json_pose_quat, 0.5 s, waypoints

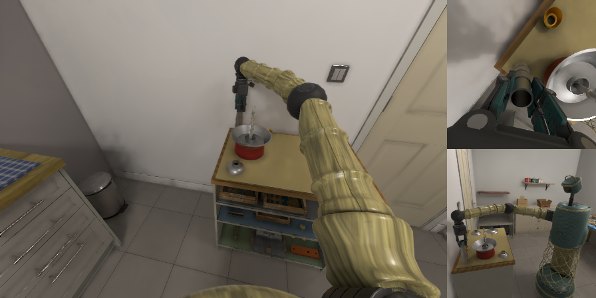R 1002 -480 203, 0 0 -100, -99 17 0, 32. Base. Camera 131 -32 630, 74 -29 -61, -36 -93 0
{"arm": {"position": [1.002, -0.480, 0.203], "rotation": [0.000, -0.646, 0.764, -0.001], "gripper": 0.032}, "base": [0.000, 0.000, 0.000]}

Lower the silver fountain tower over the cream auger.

{"arm": {"position": [0.982, -0.478, 0.380], "gripper": 0.022}}
